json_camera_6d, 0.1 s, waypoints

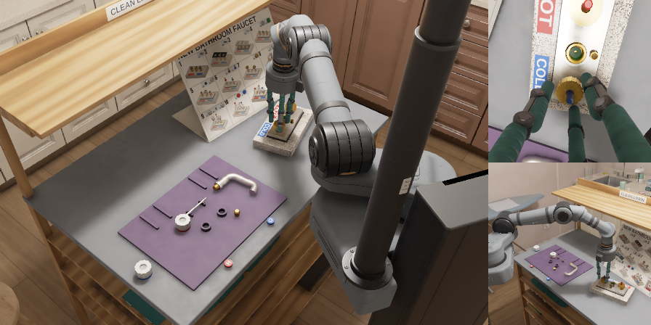R 110 -128 1551, -1 72 70, 88 -32 34, 43. Base. Camera 1072, 0 -72 -70
{"arm": {"position": [0.110, -0.128, 1.551], "rotation": [-0.472, -0.618, 0.629, 0.882, -0.324, 0.343], "gripper": 0.043}, "base": [0.000, 0.000, 0.000]}

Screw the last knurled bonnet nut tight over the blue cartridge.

{"arm": {"position": [0.110, -0.126, 1.552], "rotation": [-0.963, -0.193, 0.190, 0.271, -0.668, 0.693], "gripper": 0.042}, "base": [0.000, 0.000, 0.000]}
